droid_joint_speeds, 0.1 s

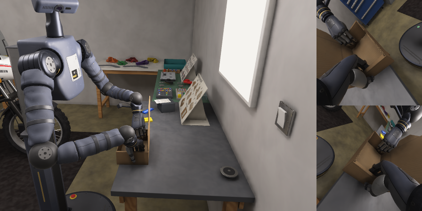R joints 13 37 -37 104 64 -63 -62, 413 -129 832, 16 0 -99, 0 100 0, 20, tips 16 33 122, 20 68 124, 4 68 124, -13 67 121, -28 71 109. L joints 17 31 -45 106 47 -71 -48, 408 96 831, 16 18 -97, -1 98 18, 4, tips 16 -37 123, 20 -56 122, 5 -56 123, -12 -56 121, -27 -61 109. Torso joints 797. Base. Camera 541 -1059 1487, -2 93 -37, 100 2 2

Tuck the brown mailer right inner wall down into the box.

[-0.15, 0.09, 0.19, -0.14, 0.60, 0.21, -0.50, 1.00, 0.000, 0.000, 0.000, 0.000, 0.000, 0.000, 0.000, 0.000, 0.000, 0.000, 0.000, 0.000, 0.000, 0.000, 0.000, 0.00, 0.00, 0.00, 0.00, -0.01, 0.00, 0.01, 1.00, 0.000, 0.000, 0.000, 0.000, 0.000, 0.000, 0.000, 0.000, 0.000, 0.000, 0.000, 0.000, 0.000, 0.000, 0.000, 0.000, 0.000, 0.000, 0.00]
